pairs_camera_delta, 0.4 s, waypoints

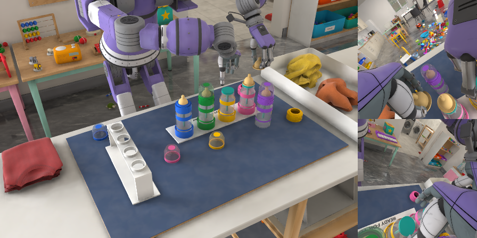R 172 -156 1305, 4 81 58, 39 -55 74, 77, tips 15 1 124, 24 93 126, 6 92 126, -10 40 63. L 301 -209 1340, 5 81 58, -52 -48 71, 27, tips 15 -23 124, 24 -66 125, 6 -65 125, -11 -43 56. Base. Camera 841, -4 -81 -58

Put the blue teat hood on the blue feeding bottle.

R: position x=-93 y=-14 z=-33 rotation rx=-0.1 ry=-0.4 rz=-0.3 grip=+3 thumb thumb_x=+0 thumb_y=-1 thumb_z=+0 index index_x=+0 index_y=+1 index_z=+0 middle middle_x=+0 middle_y=+1 middle_z=+0 ring ring_x=+0 ring_y=+0 ring_z=+3 | L: position x=-88 y=+37 z=-27 rotation rx=+0.5 ry=+6.6 rz=+4.9 grip=-15 thumb thumb_x=+1 thumb_y=-13 thumb_z=-3 index index_x=-1 index_y=+7 index_z=-2 middle middle_x=+0 middle_y=+7 middle_z=-2 ring ring_x=+0 ring_y=+0 ring_z=+0
